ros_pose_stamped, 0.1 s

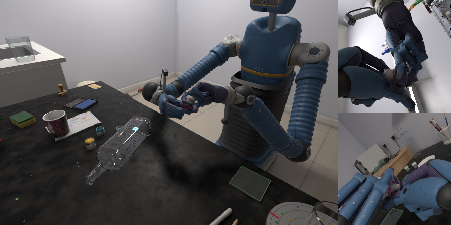R 911 108 156, -38 92 -4, 92 39 8, 0, tips 15 40 143, 15 51 141, 6 38 66, -10 36 58. L 943 120 188, 98 16 6, -14 95 -29, 15, tips 16 -18 145, 15 -62 142, 6 -36 71, -9 -33 64. Camera 1340 445 459, -59 -63 -50, -72 69 -1
right_pose: {position: {x: 0.9109, y: 0.1083, z: 0.1558}, orientation: {x: -0.377, y: -0.616, z: -0.407, w: 0.560}}
right_gripper: {position: 0.0000}
right_thumb: {thumb_x: 0.0147, thumb_y: 0.0398, thumb_z: 0.1432}
right_index: {index_x: 0.0148, index_y: 0.0514, index_z: 0.1410}
right_middle: {middle_x: 0.0062, middle_y: 0.0381, middle_z: 0.0664}
right_ring: {ring_x: -0.0096, ring_y: 0.0356, ring_z: 0.0582}
left_pose: {position: {x: 0.9432, y: 0.1197, z: 0.1884}, orientation: {x: -0.156, y: 0.666, z: -0.049, w: 0.728}}
left_gripper: {position: 0.0154}
left_thumb: {thumb_x: 0.0163, thumb_y: -0.0185, thumb_z: 0.1450}
left_index: {index_x: 0.0149, index_y: -0.0621, index_z: 0.1419}
left_middle: {middle_x: 0.0065, middle_y: -0.0357, middle_z: 0.0708}
left_ring: {ring_x: -0.0088, ring_y: -0.0329, ring_z: 0.0635}

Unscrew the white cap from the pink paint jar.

right_pose: {position: {x: 0.9216, y: 0.1221, z: 0.1576}, orientation: {x: -0.378, y: -0.616, z: -0.408, w: 0.558}}
right_thumb: {thumb_x: 0.0167, thumb_y: 0.0568, thumb_z: 0.1402}
right_index: {index_x: 0.0172, index_y: 0.0385, index_z: 0.1351}
right_middle: {middle_x: 0.0065, middle_y: 0.0371, middle_z: 0.0658}
left_pose: {position: {x: 0.9530, y: 0.1346, z: 0.1864}, orientation: {x: -0.153, y: 0.666, z: -0.048, w: 0.728}}
left_gripper: {position: 0.0126}
left_thumb: {thumb_x: 0.0146, thumb_y: -0.0191, thumb_z: 0.1450}
left_index: {index_x: 0.0149, index_y: -0.0577, index_z: 0.1411}
left_middle: {middle_x: 0.0066, middle_y: -0.0349, middle_z: 0.0723}
left_ring: {ring_x: -0.0088, ring_y: -0.0329, ring_z: 0.0636}
